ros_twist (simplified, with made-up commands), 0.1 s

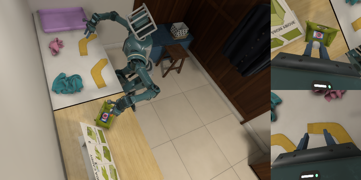R 528 -147 190, 45 23 -86, 45 -89 0, 50. L 219 668 228, 40 -11 -91, -26 -97 0, 23. Base. Camera 240 1189 1300, -15 -55 -82, -98 0 18

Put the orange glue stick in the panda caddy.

right_twist: {linear: {x: 0.000, y: 0.000, z: 0.000}, angular: {x: 0.00, y: 0.00, z: 0.00}}
right_gripper: {position: 0.050}
left_twist: {linear: {x: 0.006, y: -0.006, z: -0.142}, angular: {x: 0.00, y: 0.00, z: 0.00}}
left_gripper: {position: 0.018}
cmd_vel: {linear: {x: 0.000, y: 0.000}, angular: {z: 0.00}}
